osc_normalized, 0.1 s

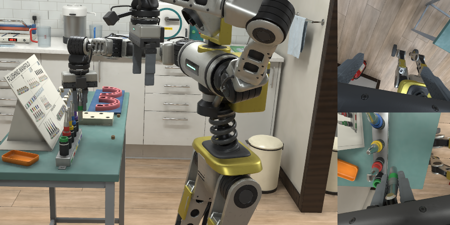R 438 -171 175, -1 0 -100, -100 -4 1, 17. L 338 272 389, 0 0 -100, 0 -100 0, 110. Base. Camera 595 1270 626, -30 -91 -30, -95 30 5

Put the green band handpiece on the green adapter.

[0.094, 0.090, -0.022, 0.002, -0.002, -0.112, 0.99, 0.000, 0.000, 0.000, 0.000, 0.000, 0.000, -1.00, 0.000, 0.000, 0.000]
